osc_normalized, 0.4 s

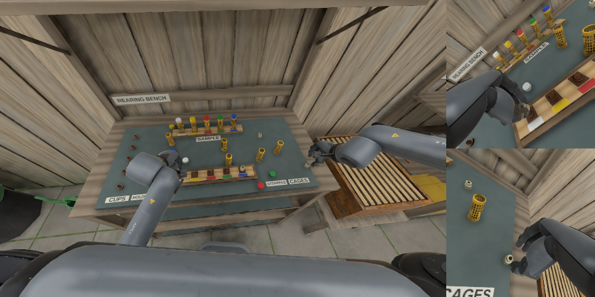R 493 -364 82, 0 0 -100, 98 -20 0, 31, tips 16 23 124, 26 70 125, 6 71 125, -13 40 67. L 408 206 88, 0 0 -100, -99 -10 0, 7, tips 17 -35 123, 24 -58 125, 6 -59 125, -14 -42 56. Base. Head 3 53. Camera 124 4 620, 60 3 -80, 5 -100 0

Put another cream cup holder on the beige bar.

[0.000, 0.000, 0.000, 0.000, 0.000, 0.000, 0.36, 0.000, 0.000, 0.000, 0.000, 0.000, 0.000, 0.000, 0.000, 0.000, 0.000, 0.000, 0.000, 0.089, -0.531, 0.001, 0.008, 0.001, -0.019, 1.00, 0.000, 0.000, 0.000, 0.000, 0.000, 0.000, 0.000, 0.000, 0.000, 0.000, 0.000, 0.000, 0.000, 0.000, 0.000, 0.000, 0.000]
